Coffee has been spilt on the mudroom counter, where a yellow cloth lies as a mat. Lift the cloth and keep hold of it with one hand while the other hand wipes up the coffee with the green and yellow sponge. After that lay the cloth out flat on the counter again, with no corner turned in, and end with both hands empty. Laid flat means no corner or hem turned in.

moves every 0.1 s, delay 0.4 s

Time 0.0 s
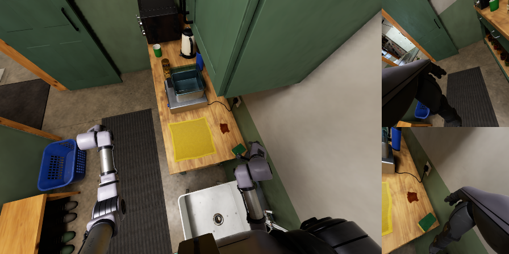C568 R575677283496600507559497581096t515488623i526605624m505606625r484606622l460602603e570643179 L369689311500600502564501423096t515512623i526395624m505394625r484394622l460398603e423642219

hold
B501502497
B503508488
B507517477
B511526465
B515534454
B518539445
B522545436
B524550430
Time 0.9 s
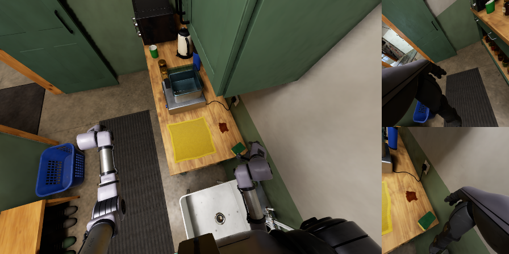C568 R575678285496600507561497579096t515488623i526605624m505606625r484606622l460602603e567644181 L371690319500600502562501421096t515512623i526395624m505394625r484394622l460398603e422643226

B525553426
B527556422
B528556420
B527555421
B526554424
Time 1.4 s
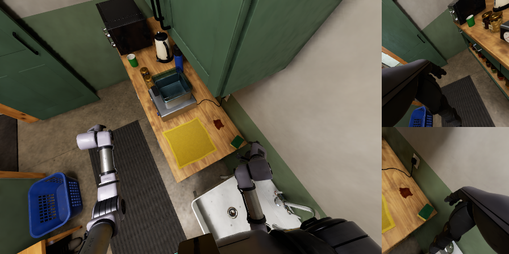C568 R579675283496600507564497577096t515488623i526605624m505606625r484606622l460602603e567641180 L376687325500600502559501419096t515512623i526395624m505394625r484394622l460398603e424640230

B524551428
B522546435
B519541441
B516536450
B513528461
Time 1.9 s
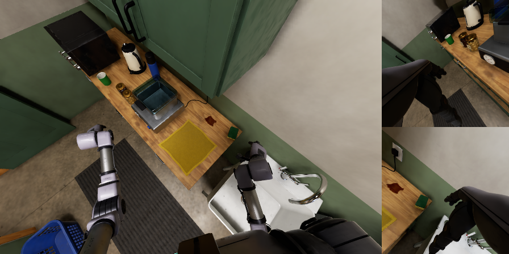C568 R577679285496600507561497579096t515488623i526605624m505606625r484606622l460602603e573645183 L372691318500600502562501421096t515512623i526395624m505394625r484394622l460398603e426644223

B509521471
B505512483
hold
hold
hold
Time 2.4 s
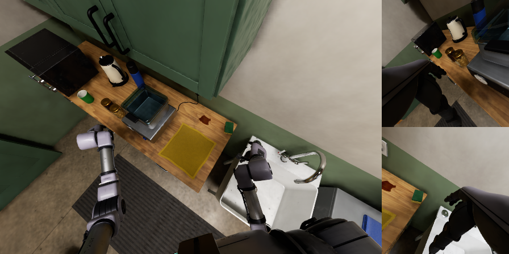C567 R578681284496600507561497579096t515488623i526605624m505606625r484606622l460602603e570647180 L373693318500600502562501421096t515512623i526395624m505394625r484394622l460398603e424646224

hold
hold
hold
R497503505499494499500t500502501i500498501m500498500r500498500l500498501 L509500497499506500500t500498501i500502501m500502500r500502500l500502501
R494506511497487499500t500505501i500495501m500495500r500495500l501497502 L518501495497514500500t500495501i499505501m500506500r501506500l501504502
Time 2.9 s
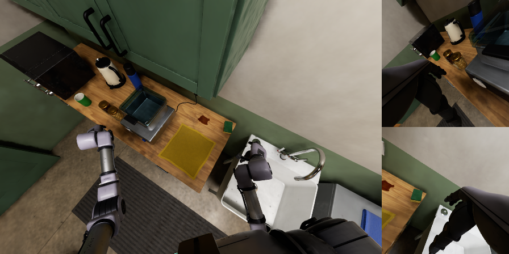C567 R578681284496600507560497580096t515488623i526605624m505606625r484606622l460602603e572647181 L373693314500600502563501423096t515512623i526395624m505394625r484394622l460398603e426646222

R492508516496480498500t500504501m500495500 L527501493496520500500t500492501i499509501m500509500r501509500l501506503
R490508519496476498500t500504501i500496500m500495500r500495500l501498501 L532500492496524500500t500490501i499510500m500510500r501510500l501506503
R490508519497475497500t500506501i500498500m500499500l501497501 L533499489497526500500t500489500i499510500m500511500r501510500l501506503
R490507521498473496500t500515502i500494501m500497500 L535497489498528501500t500489500i499509500m500511500r501510500l502507503
R491506521498473496500t500501500i500499500m500499500 L535495489499528501500t500490500i499510500m500511500r501511500l502508502
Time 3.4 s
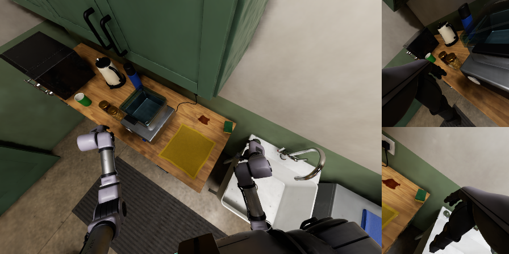C567 R576683289497600502544499590094t515492624i525601626m505602625r484602622l461599605e575649185 L380693312500600498548499412092t515507624i525401626m505400625r484400622l461402605e427647219

R493504522499473496500t500506501i500495501m500496500 L535495490500528501500t500488500m500503500r501506500l502508501
R493503522500473496500t500493499i500502500m500499500 L534494489501528502500t499500500i500499500m500501500r500501500l500502500
R494501521501473496500t500495499 L533492489502528502500t500499500i500500499m500502500r500501500l500502500
R495500521503474496500i500503499m500501500 L532491489504528502500t500491499i500506499
R496499523504474496500 L532491488505527502500t502473496i499516499m500507499
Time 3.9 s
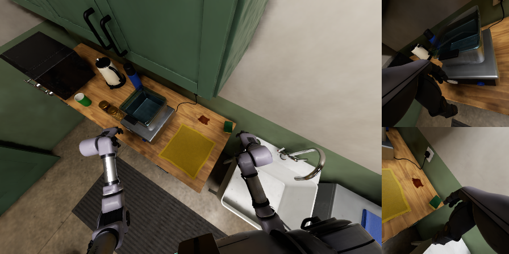C567 R571687300505600498497502600082t515500626i525596626m505598625r485599622l462593608e584651197 L398691306495600496500496400059t515490625i524416626m505415625r486416622l464414609e431651211

R497497523504474495500 L532490487506527502500t500499500i500501501m500501500r500501500l500501500
R497495523505474495500 L532488488507527502500t500511501i500495501
R498493523507474495500 L531487488508527503500
R499491524508474496500 L530487487508526503500
R500489525508475496500 L530486487509525503500
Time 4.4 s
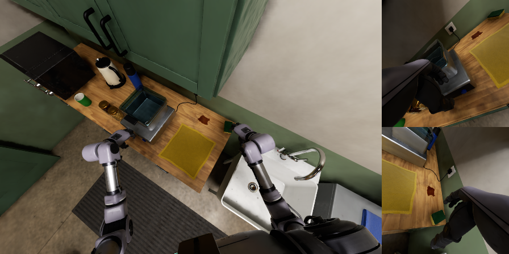C567 R569687312513599507449500586088t515495625i525598625m505598625r485599622l462593608e593650211 L415686301490599508451502413036t516473623i523425625m505420625r486416622l464416609e434653203

R500487526509475496500 L530485487510525503500
R501485526511475496500 L530485486511525503500
R502483526512476496500 L529485485512525502500
R503481524513478496500 L527484486512523502500
R502480523513480497500 L524485487512521502500
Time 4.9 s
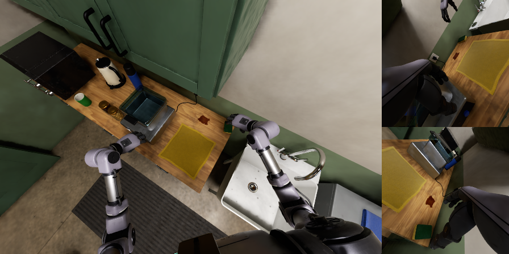C567 R568681326513595528415496552088t515495625i525598625m505598625r485599622l462593608e603646224 L432679294492595529416509447057t515489625i524418626m505417625r486417622l464417609e437654196

R502483518510485498500 L520488489510517502500
R502487513507489498500 L514491491507512501500
R501493507504494499500 L507495496503506500500
hold
L500500500500501500500
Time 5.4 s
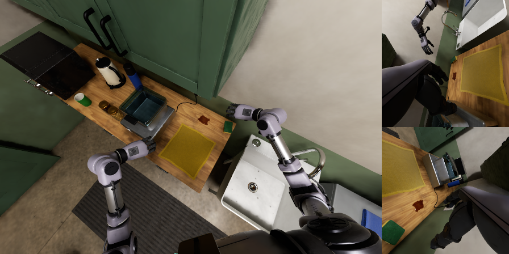C567 R569671339504586551401495516088t515495625i525598625m505598625r485599622l462593608e611639236 L446671288503586550402512486057t515489625i524418626m505417625r486417622l464417609e439655190

hold
hold
hold
R500503500e500503499 L500503500e500503499
R500508500e500509499 L500508500e500508499
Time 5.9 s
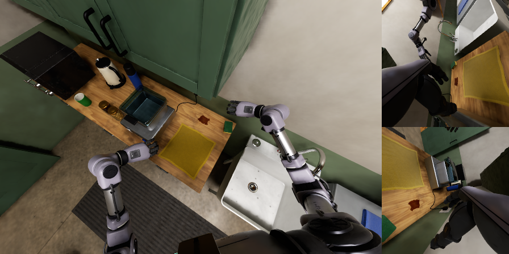C567 R570669341502584554401496510088t515495625i525598625m505598625r485599622l462593608e612638237 L448669287506585553401512493057t515489625i524418626m505417625r486417622l464417609e439655189

R500515500e500515499 L500515500e500515500
R500520500e500520499 L500520500e500519500
R500524500e499522499 L500524500e501521499
R500525500e498523499 L500525500e501521498
R500522500e499521499 L500522500e500521499
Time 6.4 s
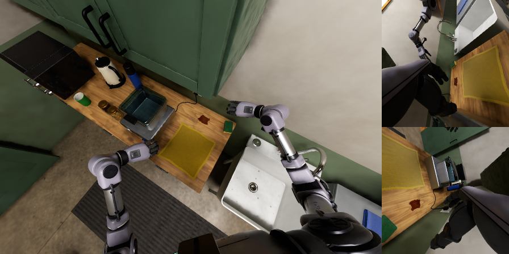C567 R569672341502584554401496510088t515495625i525598625m505598625r485599622l462593608e612640237 L448671287506585552401512493057t515489625i524418626m505417625r486417622l464417609e439657189

R500520500e500521499 L500520500e500521499
R500520500e500521500 L500521500e500521500
R500520500e500520500 L500521500e500520499
R500520500e500520500 L500520500e500520500
R500520500e500521499 L500520500e500520500
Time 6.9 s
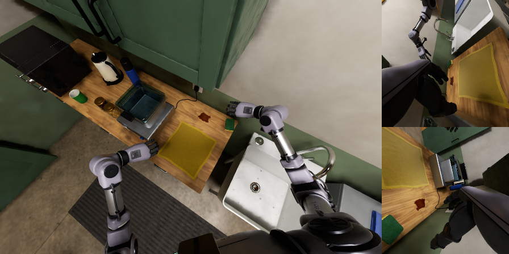C568 R570669339502584554401496510088t515495625i525598625m505598625r485599622l462593608e612637235 L449669284506585553401512492057t515489625i524418626m505417625r486417622l464417609e441653186

R500521500e500521499 L500520500e500521500
R500521500e500521500 L500521500e500521500
R500520500e500521500 L500520500e500521500
R500519500e501520500 L500519500e500520500
R500520500e500520500 L500519500e500520500
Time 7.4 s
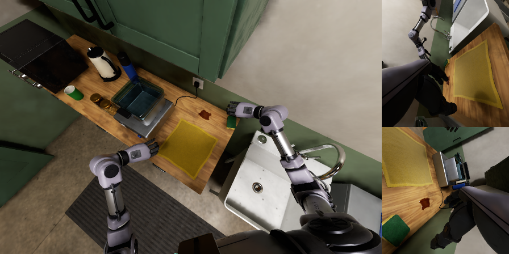C568 R566672339502584554401496510088t515495625i525598625m505598625r485599622l462593608e608639235 L445671284506585552401512492057t515489625i524418626m505417625r486417622l464417609e437655186

R500520500e500520500 L500520500e500520500
R500520500e500520500 L500520500e500520500
R500518500e501520500 L500519500e500520500
R500515500e502519501 L500516500e498520501
R500510500e503514501 L500510500e498516501
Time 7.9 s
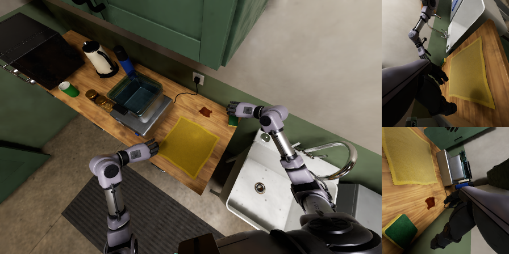C568 R569670340502584554401496510088t515495625i525598625m505598625r485599622l462593608e610637236 L447669286506585552401512493057t515489625i524418626m505417625r486417622l464417609e439653188

hold
L500501500
hold
hold
R500501500
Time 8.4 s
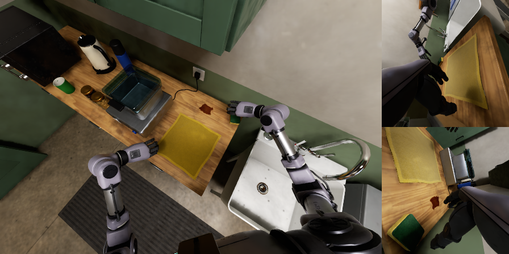C568 R567667343502584554401496510088t515495625i525598625m505598625r485599622l462593608e610636240 L445667289506585552401512493057t515489625i524418626m505417625r486417622l464417609e437652191

R501502501 L501502500
R503506502500501500500 L502511502
R507512504501502500500 L504523504
R510517506501502500500 L506533506
R512520507500502500500 L508539507
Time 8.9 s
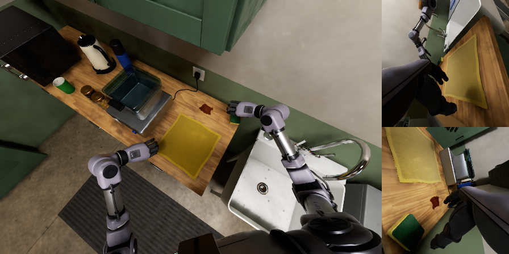C568 R567667344502584554401496510088t515495625i525598625m505598625r485599622l462593608e610636240 L445667289506585553401512493057t515489625i524418626m505417625r486417622l464417609e437652191

R512520508500503500500 L509541510
R511519507 L509538511
R509516506500502500500 L507530510500500500500
R506512504 L505520508
R503506502 L503510505
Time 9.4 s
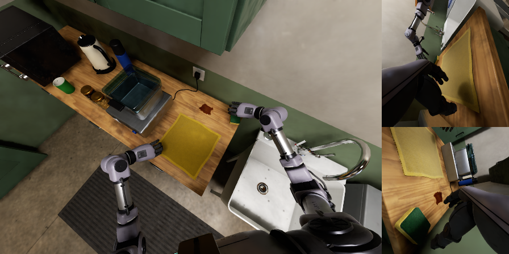C568 R572676347504584555401495514088t515495625i525598625m505598625r485599622l462593608e608637240 L449684292507585552401512493057t515489625i524418626m505417625r486417622l464417609e446653193

hold
R501500500
hold
hold
L500502500
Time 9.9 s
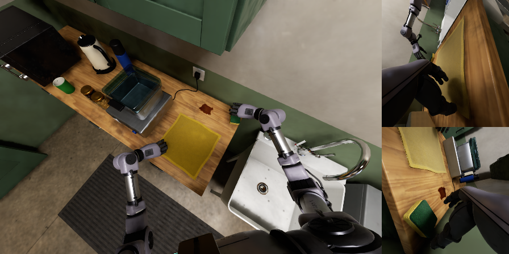C568 R575681349505584555401495516088t515495625i525598625m505598625r485599622l462593608e606637241 L451694296507585552401512493057t515489625i524418626m505417625r486417622l464417609e450654197

L500505499
L500506499
L499506499
L499505499
L500506499
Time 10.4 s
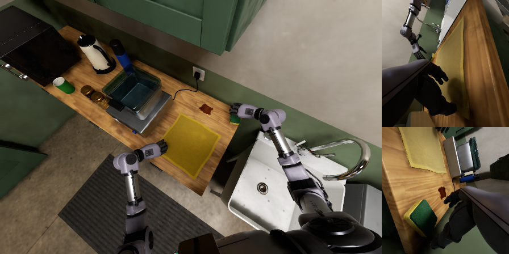C568 R575681349505584555401495516088t515495625i525598625m505598625r485599622l462593608e607637241 L451694296507585552401512493057t515489625i524418626m505417625r486417622l464417609e450654197

L500506499
L500506500
L500506500
L500506500
L500500500
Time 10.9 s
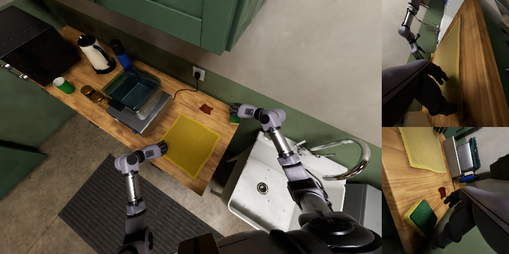C568 R575681349505584555401495516088t515495625i525598625m505598625r485599622l462593608e607637241 L451698295507585552401512493057t515489625i524418626m505417625r486417622l464417609e450654196

hold
Lt502501500
hold
hold
hold
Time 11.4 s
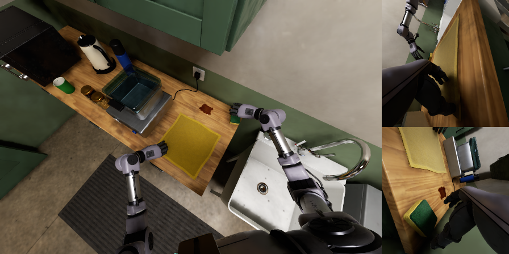C568 R575681349505584555401495516088t515495625i525598625m505598625r485599622l462593608e607637241 L451699295506585552401512493057t514489625i524418626m505417625r486417622l464417609e450654196

hold
L500501500
L500502500
Lt502500500
L501502500
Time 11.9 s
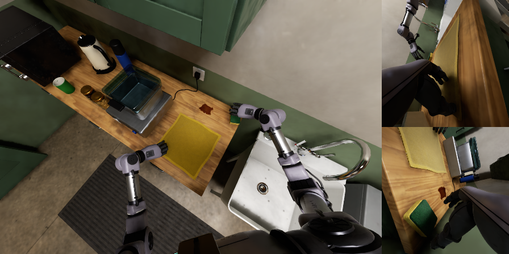C568 R575681349505584555401495516088t515495625i525598625m505598625r485599622l462593608e607637241 L451699295506585552401512493057t515489624i524418626m505417625r486417622l464417609e450654196

L501502500
Lt502501500
Lt502500500l500501500
Lt501496500i500503500m500504500r500504500l501504500
Lt501493500i499507500m500507500r501507500l501507500
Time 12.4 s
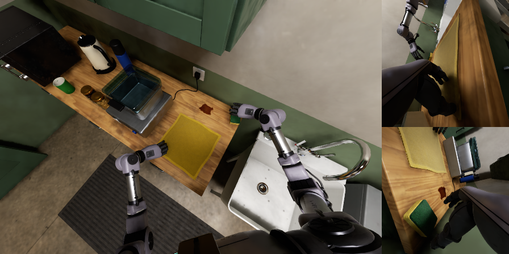C568 R575681349505584555401495516088t515495625i525598625m505598625r485599622l462593608e607637241 L451699296506585553401512493057t515489624i524418626m505417625r486417622l464417609e450654196

L501503500t501489500i499510500m500510500r501510500l502509500
L501503500t501499500i500501500m500501500r501506500l501505500
Lt503478496i499511498m500505499r501506500l501505500
Lt505460487i498521494m500510497r500505500l501504500
Lt507452478i498527491m500515495l501504500
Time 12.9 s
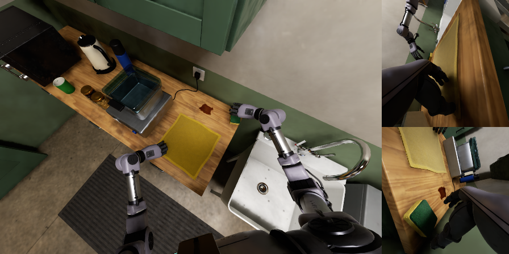C568 R575681349505584555401495516088t515495625i525598625m505598625r485599622l462593608e607637241 L451699296506585553401512493045t514485624i523424626m505424625r487424622l466424609e450654196

L500502500t505468484i498521493m500514496r500506500l501506500
Lt502488495i499513496m500508499r501507500l502507500
L500502500t501499502i499511498m500503501r501508500l502507500
Lt501504504i499508499m500502502r501507500l501507500
L500503500t500509506i500505500m500500502r500506500l501505500
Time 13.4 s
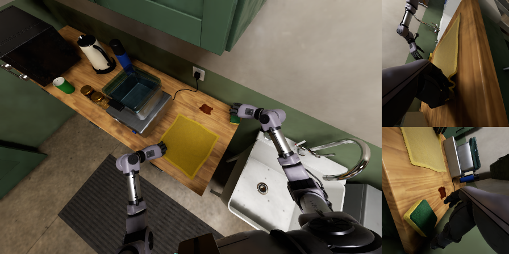C568 R575681349505584554401495516088t515495625i525598625m505598625r485599622l462593608e606637241 L451700295507585552401512493000t516448613i522439622m505439621r487432622l467431609e450654196

Lt500510505i500502500r500505500l501505500
Lt500509504m500500501r500504500l501504500
Lt500507503i500500501
Lt500507503
Lt500507502i500499501r500501500l500501500
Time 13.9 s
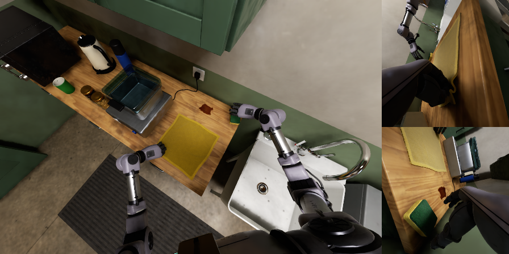C567 R575681349505584555401495516088t515495625i525598625m505598625r485599622l462593608e606637241 L451700296507585553401513493000t516455620i521443624m505441624r488443622l469441609e450654196

L499504499t500506502r500501500l500501500
Lt500506502m500500501
Lt501494498i500505498m500503499
L499503499t504477490i499514495m500508497
Lt506464477i498522489m500512494r500501500l500501500
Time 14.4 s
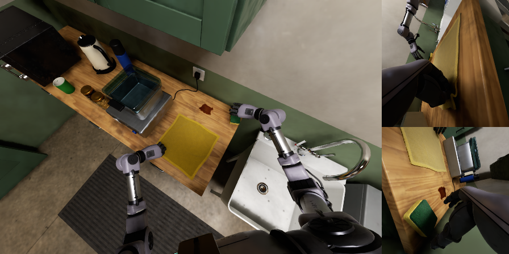C568 R575681349505584555401495516088t515495625i525598625m505598625r485599622l462593608e607637241 L451700296507585553401513493002t515459622i521443624m505441624r489445622l470444609e450654196

Lt506468478i498521489m500510495
Lt507471480i498522489m500510496r500502500l500502500
hold
L500500500500500500500t501512506i500495502m500498502r500502500l500502500
Lt501509506m500501502r500505500l501505500
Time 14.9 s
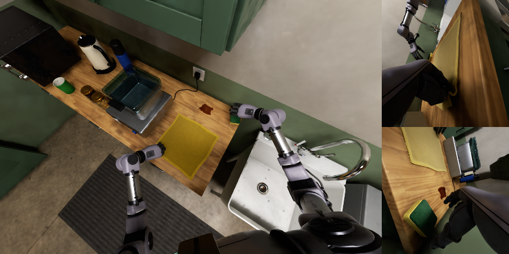C567 R575681349505584555401495516088t515495625i525598625m505598625r485599622l462593608e607637241 L451700296507585553401513493000t514450618i521446623m505446623r489446622l470445609e450654196

Lt501506505m500502501r500505500l501505500
Lt500501502m500504500
Lt500497501i500497501m500505500
Lt500500501i500502501m500498500r499494500l499496500
L500499500499501500500t500510500i500498501m500493500r499491500l497487501
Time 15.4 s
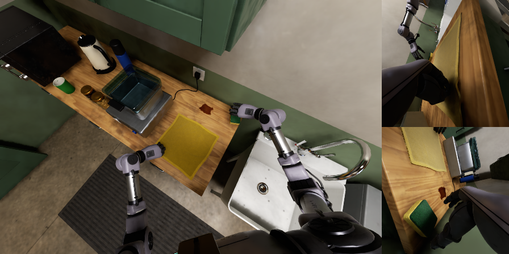C568 R575681349505584555401495516088t515495625i525598625m505598625r485599622l462593608e607637241 L451700296507585553401513493000t515457623i521444624m505446625r489450622l471449610e450654196

L500497500498501500500t500516499i501494501m500490499r499489500l497484501
L500496500498502500500t500520498i501488500m500489500r499488500l497487500
L500494500498502500500t500517499i501486500m500489500r499491499l499494499
L499494501497502501500i501489500m500489500r499490500l498491499
L498495501497502501500t500507501i501491500m500489500r499488500l498490500
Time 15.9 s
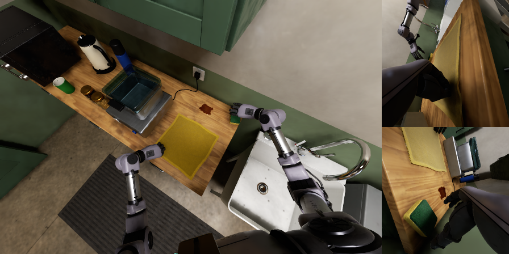C568 R575681349505584555401495516088t515495625i525598625m505598625r485599622l462593608e607637241 L451699296507585551401513493006t515463625i521442625m505442625r488444622l469440610e450654197

L498496502498502500500t500507501i501491500m500489500r499487500l497487500
L497497501497502500500t500509501i501490500m500489500r499486500l498490500
L495498502497502500500t500508500i501492500m500492500r499490500l498493500
L495499502498502500500m500495500l499495500
L495499502498502500500
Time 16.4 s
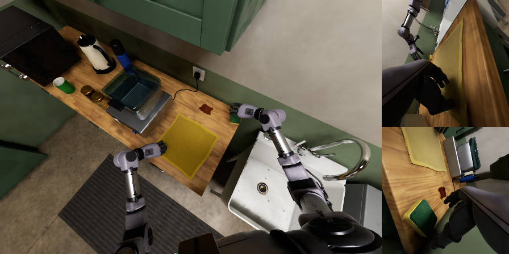C568 R575681349505584555401495516088t515495625i525598625m505598625r485599622l462593608e607637241 L451696296509588547401512497043t515482624i523424626m505424625r487426622l466424610e449653200

L496499502497502500500r500499500
L496499502497502500500
L496499502498502500500
hold
hold
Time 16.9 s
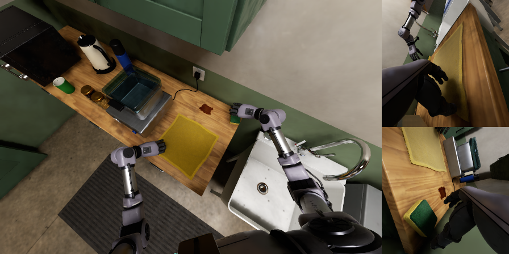C568 R575681349505584554401495516088t515495625i525598625m505598625r485599622l462593608e607637241 L448696297510590543401511500059t515490624i524416626m505416625r486416622l464416610e446653204

hold
L500501500
L501503499
L501505499
L501505499
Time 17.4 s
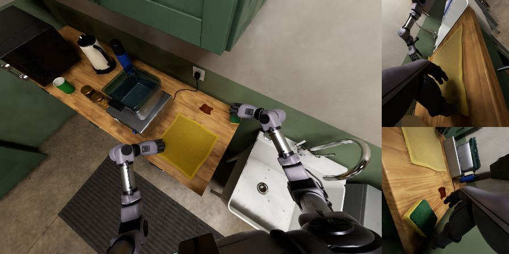C568 R575681349505584554401495516088t515495625i525598625m505598625r485599622l462593608e607637241 L447695297511591541401511501059t515490624i524416626m505416625r486416622l464416610e444653206

L500505500
L500505500
L500505500
L500505500
L500505500
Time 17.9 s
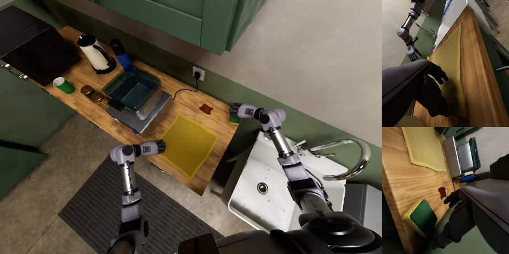C568 R575681349505584555401495516088t515495625i525598625m505598625r485599622l462593608e607637241 L448697297511591541401512501059t515490624i524416626m505416625r486416622l464416610e445653206

L500507500
L501500500
L501499500t502502501
hold
Lt502500501
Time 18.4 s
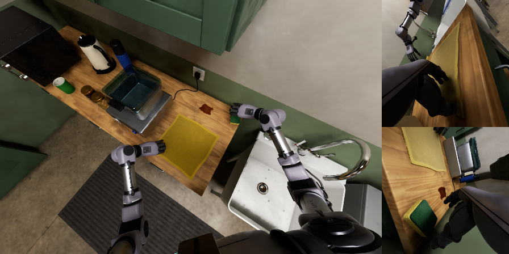C568 R575681349505584555401495516088t515495625i525598625m505598625r485599622l462593608e607637241 L447699297510591541401511501058t513489624i524416626m505416625r486416622l464416610e445653206

Lt502501500
hold
hold
L500502499
hold
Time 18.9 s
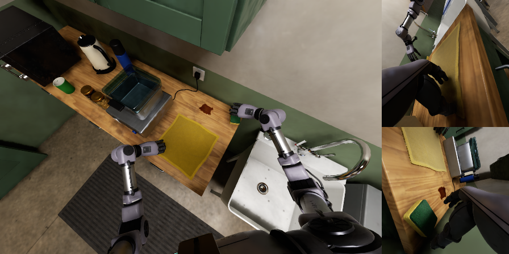C568 R575681349505584555401495516088t515495625i525598625m505598625r485599622l462593608e607637241 L448699297511591541401511501059t515490625i524416626m505416625r486416622l464416610e445653206

Lt502501500
hold
hold
Lt501497500i500503500m500503500r500503500l500502500
Lt500494500i499506500m500507500r501507500l501505500
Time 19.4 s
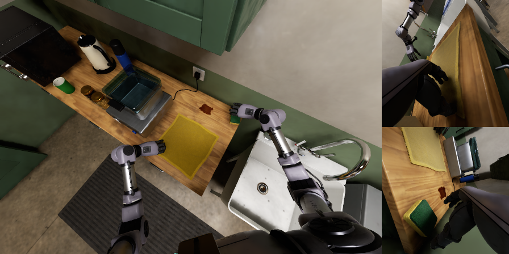C567 R575681349505584555401495516088t515495625i525598625m505598625r485599622l462593608e607637241 L448699297511591541401511501059t515490624i524416626m505416625r486416622l464416610e445653206

Lt500490500i499509500m500510500r501510500l502508500
Lt501488500i499511500m500511500r501511500l502510500
Li500505500m500505500r500505500l502508500
L501502500t501497500i500504500m500504500r500504500l501503500
Lt501497500i500502500l500502500
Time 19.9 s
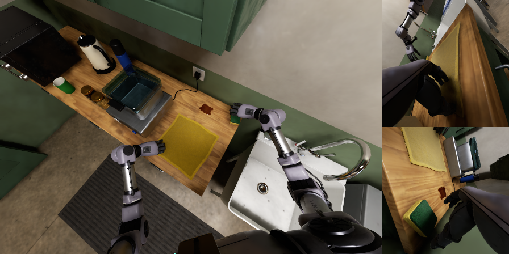C568 R575681349505584555401495516088t515495625i525598625m505598625r485599622l462593608e607637241 L447699297511591541401511501052t514488624i523421626m505421625r486421622l465420610e445653206

L501502500t502486497i499509498m500505499r500504500l501504500
L501503500t504470490i499517495m500509497r501506500l501507500
Lt504468488i498519494m500510497r501506500l501507500
L500501500t502485495i499510497r501506500l501506500
L499501500t500501502i500503500m500502501r500505500l501505500
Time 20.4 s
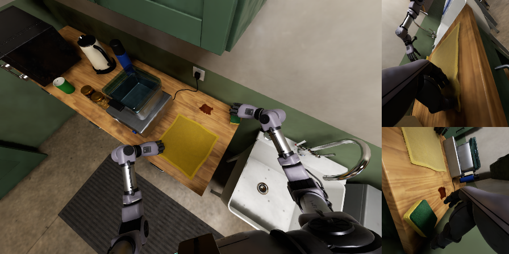C568 R575681349505584555401495516088t515495625i525598625m505598625r485599622l462593608e607637241 L448699297511591541401511501033t514478624i523429626m505430625r487430622l467429610e445653206

L500502500t500505503i500502501r500505500l501504500
L500502500t500507503r500504500l501504500
L500503500t500507503i500501501m500500501r500504500
Lt500506502l501502499
Lt500505502i500499501
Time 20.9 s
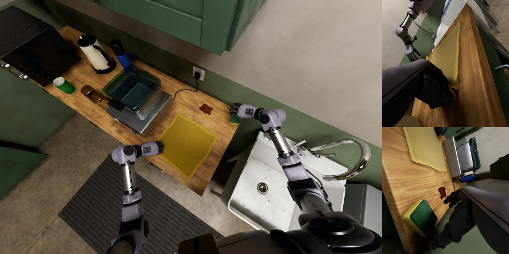C568 R575681349505584555401495516088t515495625i525598625m505598625r485599622l462593608e607637241 L448700297511591541401512501003t516458620i522440623m505439624r488440622l469439610e445653206

Lt500505502r500501500l500502500
Lr500501500
Lm500501500
Lt500504501r500501500
Lt501495498i500504499m500503499r500501500
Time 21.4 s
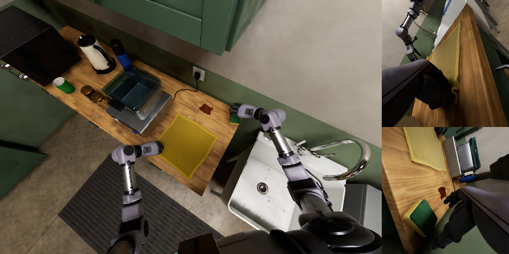C568 R575681349505584555401495516088t515495625i525598625m505598625r485599622l462593608e607637241 L448700297511591541401512502009t515464623i521441624m505439625r488443622l470442609e445653206

Lt503479491i499513496m500507497
L500503500t505464480i498521491m500511495
Lt506464478i498523489m500511495r500501500l500501500
Lt506465478i498523489m500510496l500502500
Li498524488m500511495r500502500
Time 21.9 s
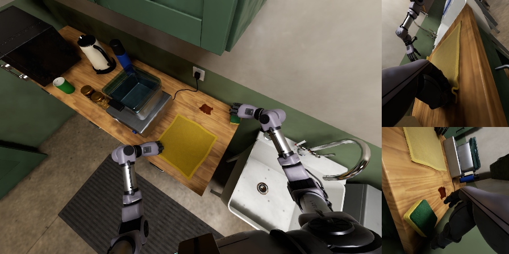C568 R575681349505584555401495516088t515495625i525598625m505598625r485599622l462593608e607637241 L448700297511591541401512502005t515462622i521442624m505441624r489445622l470444610e445653206

Lt507465477i498526488m500513495r500503500l501502500
Ll500502500
Lt507464477l500502500
Lt507463476i498527487m500514494r500502500l500502500
R500501500 L499498500l500502500
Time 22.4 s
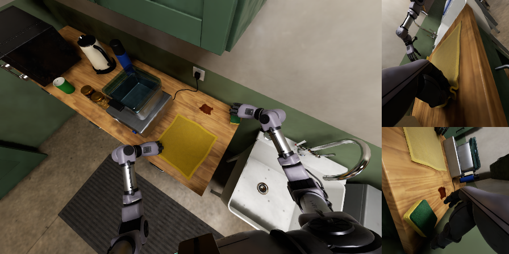C568 R575681349505584555401495516088t515495625i525598625m505598625r485599622l462593608e607637241 L448700297511591541401512501000t515457621i521443624m505443624r489446622l470445610e445653206

R501503499 L500488500i498528486r500502500
R501505499 L501476500500500500500t507462475m500514494l500502500
R501506499 L502468500501500499500t507461475r500501500
R500506500 L503464501503500497500m500515493r500501500
R500506499 L506461501504500494500i498529485
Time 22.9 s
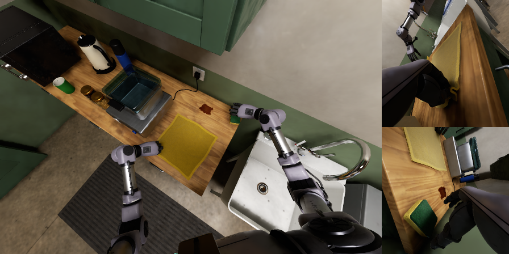C568 R575681349505584555401495516088t515495625i525598625m505598625r485599622l462593608e606637241 L448697297511591541401512501000t515457621i521444625m505445624r489450622l471448610e445653206

R500507499 L509457502506500492500t507461474r500501500l500501500
R501507499 L511454502507500490500
R501507500 L512455502508500489500r500501500
R500507500 L513454502508500488500
R500507499 L513453503508500488500
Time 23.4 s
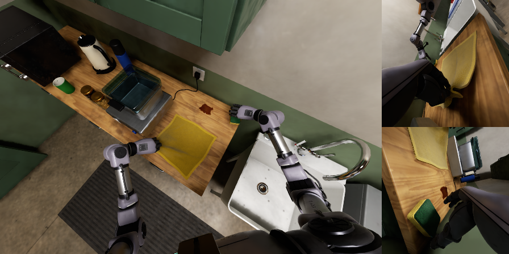C568 R576685348505584555401495516088t515495625i525598625m505598625r485599622l462593608e605638241 L451677297518587546402519502000t515457622i521444626m505445625r489451622l471450610e442653204

R500506500 L512453503508500489500
R500506500 L511453504507500490500
R500506500 L510453505506501491500
R500507500 L509452508504502493500m500516492
R500507501 L508452509502502494500t508461474
